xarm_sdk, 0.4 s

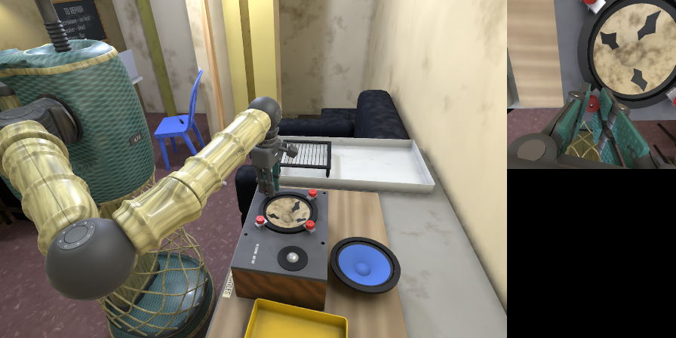R 652 -22 1034, 0 0 -100, -21 -98 0, 16. Base. Camera 854 -664 1551, -30 78 -56, 95 31 -8
arm.set_servo_cartesian([651.6, -22.1, 1033.6, 179.7, -0.1, -12.4])
arm.set_gripper_position(118)
base.move(0.0, 0.0, 0.0)

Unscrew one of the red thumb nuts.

arm.set_servo_cartesian([651.7, -22.5, 1033.3, 179.8, 0.0, 34.6])
arm.set_gripper_position(0)
